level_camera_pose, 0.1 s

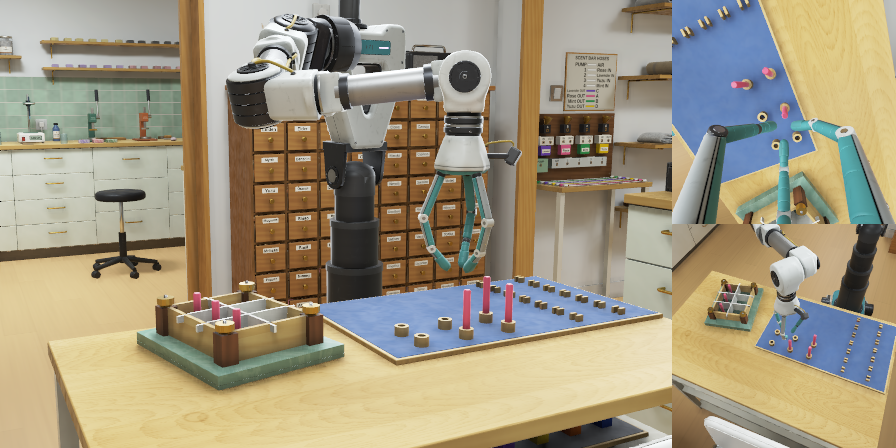R 195 252 1180, -1 100 1, -44 0 -90, 25, tips 0 -19 199, 16 9 199, -17 10 199. Base. Camera 1145, 0 16 99, 100 0 0
R549563545499600501456500410025t500500500i500500500m500500500 B500500500

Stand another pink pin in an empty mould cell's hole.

R552567545500600500456500410026
